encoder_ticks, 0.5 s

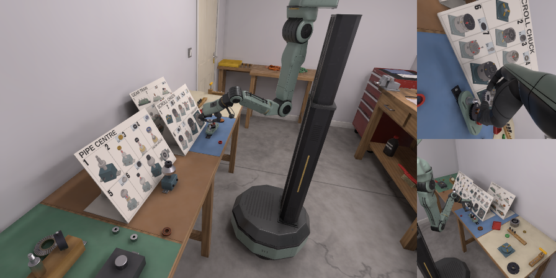R joints -44 -5 120 -41 -86 8, 472 168 99, 18 -49 -85, 95 30 3, 18, tips 22 30 129, 23 81 131, 8 54 76, -13 52 67. Torso joints 748. Base. Camera 95 1312 654, 28 -83 -49, -94 -33 3
1551,1993,3409,1587,1065,2140,18,22,30,129,23,81,131,8,54,76,-13,52,67,748,0,0,2048

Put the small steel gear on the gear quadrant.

1565,1975,3385,1580,1098,2162,4,23,39,126,25,71,127,8,54,76,-13,52,67,748,0,0,2048
